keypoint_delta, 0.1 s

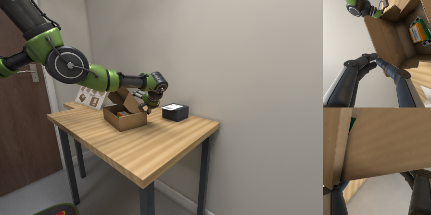R -132 220 839, -66 33 68, -48 -88 -4, 98, tips 0 -58 145, 12 57 147, -12 57 147. L -308 63 813, 92 28 28, -36 89 27, 0, tips 0 6 146, 12 -7 147, -12 -7 147. Base. Camera 325, 0 28 96, 100 0 0

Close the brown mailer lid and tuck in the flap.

R500500500497496500501504500t500500500i500500500m500500500 L534479478500502501498500511t500488493i500509495m500510495 B500500500
